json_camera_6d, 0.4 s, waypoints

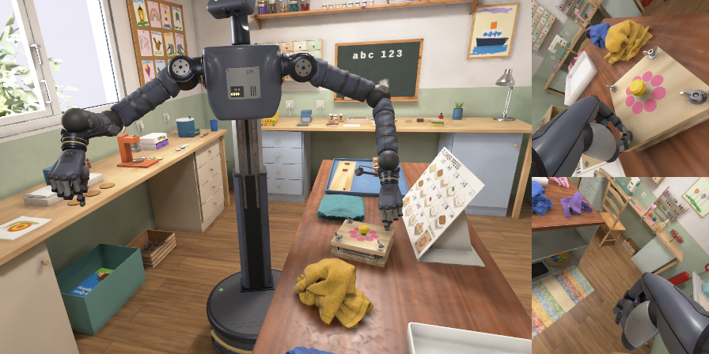R -486 65 878, 4 94 34, 6 33 -94, 0, tips 21 44 80, 17 48 125, 6 43 74, -10 40 66, -22 39 60. L 414 162 1135, 20 94 28, 38 -34 86, 1, tips 16 -35 123, 16 -59 125, 7 -44 68, -10 -41 60, -21 -40 54. Base. Camera 629, -5 -94 -34
{"right": {"position": [-0.486, 0.065, 0.878], "rotation": [0.997, -0.059, 0.046, 0.063, 0.334, -0.940], "gripper": 0.000, "thumb": [0.021, 0.044, 0.080], "index": [0.017, 0.048, 0.125], "middle": [0.006, 0.043, 0.074], "ring": [-0.010, 0.040, 0.066], "little": [-0.022, 0.039, 0.060]}, "left": {"position": [0.414, 0.162, 1.135], "rotation": [-0.902, 0.067, 0.427, 0.381, -0.340, 0.860], "gripper": 0.001, "thumb": [0.016, -0.035, 0.123], "index": [0.016, -0.059, 0.125], "middle": [0.007, -0.044, 0.068], "ring": [-0.010, -0.041, 0.060], "little": [-0.021, -0.040, 0.054]}, "base": [0.000, 0.000, 0.000]}

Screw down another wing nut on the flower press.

{"right": {"position": [-0.486, 0.065, 0.878], "rotation": [0.997, -0.059, 0.046, 0.063, 0.334, -0.940], "gripper": 0.000, "thumb": [0.021, 0.044, 0.080], "index": [0.017, 0.048, 0.125], "middle": [0.006, 0.044, 0.074], "ring": [-0.010, 0.040, 0.067], "little": [-0.022, 0.039, 0.060]}, "left": {"position": [0.416, 0.162, 1.135], "rotation": [-0.748, -0.004, 0.663, 0.635, -0.294, 0.715], "gripper": 0.004, "thumb": [0.015, -0.033, 0.123], "index": [0.016, -0.060, 0.125], "middle": [0.007, -0.044, 0.071], "ring": [-0.010, -0.041, 0.064], "little": [-0.021, -0.040, 0.056]}, "base": [0.000, 0.000, 0.000]}
